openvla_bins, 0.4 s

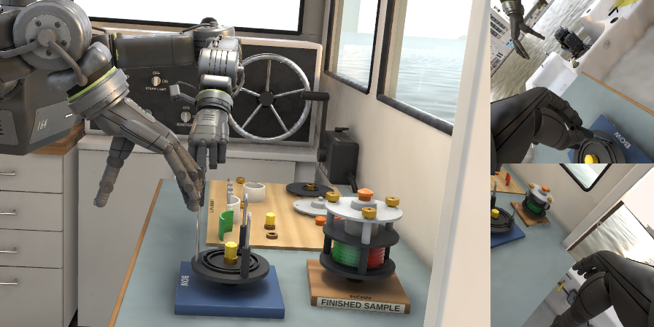R -111 39 670, -7 97 23, 97 1 24, 81, tips 13 -10 103, 18 89 104, 3 90 105, -11 90 102, -24 88 86. L -77 25 1011, -4 97 25, 11 -24 96, 6, tips 12 -30 105, 20 -46 105, 5 -51 105, -8 -35 49, -18 -34 45. Base. Camera 467, 7 -97 -23

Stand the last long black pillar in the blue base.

128 128 128 128 128 128 255 128 128 128 128 128 128 128 128 128 128 128 128 128 128 128 128 131 129 128 105 122 0 128 128 128 128 128 128 128 128 128 128 128 128 128 128 128 128 128 128
